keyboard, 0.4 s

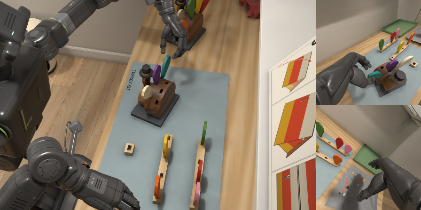R -110 780 326, 0 100 0, 98 0 -19, 96, tips 15 -12 123, 21 106 124, 4 106 125, -13 107 122, -28 104 102. L 43 852 919, -26 89 -38, -86 -4 50, 31, tips 15 -24 125, 22 -70 126, 6 -70 125, -10 -40 66, -21 -39 60. Base. Camera 1073, 0 78 62, 100 0 0

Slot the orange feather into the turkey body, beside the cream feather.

L> d3 r32 s65 i2 q3 l2 x1
